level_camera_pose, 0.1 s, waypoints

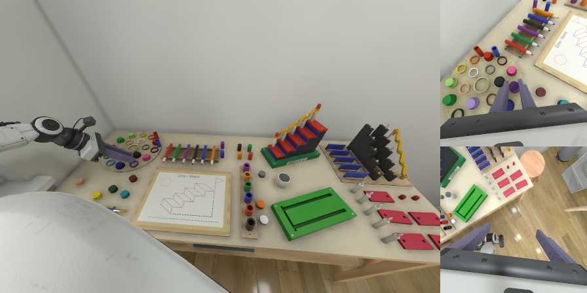R 492 170 -56, 12 98 13, 72 0 -69, 128. L -392 469 431, 44 83 34, 61 0 -79, 26. Base. Head 29 43. Camera 1277, 0 68 73, 100 0 0
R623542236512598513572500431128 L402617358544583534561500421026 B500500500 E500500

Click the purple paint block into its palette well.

R623542236511599512573500432128 L402618358544583534562500421000 E499500
